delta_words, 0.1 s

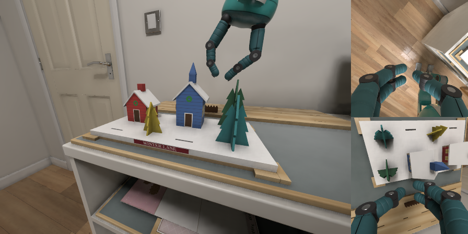R 106 -20 281, -26 96 10, -88 -28 38, 13, tips 0 -15 145, 12 14 147, -12 15 147. L -377 -88 160, 0 100 -1, 94 0 33, 9, tips 0 14 146, 12 -12 146, -12 -13 147. Base. Head -13 17. Camera 123, 0 29 96, 100 0 0

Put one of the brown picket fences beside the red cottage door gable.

R left 16 down 15 away 29 tipnear 1 cw 18 tipright 1 open 1t500500500i500500500m500500500 L right 0t500500500i500500500m500500500 B500500500
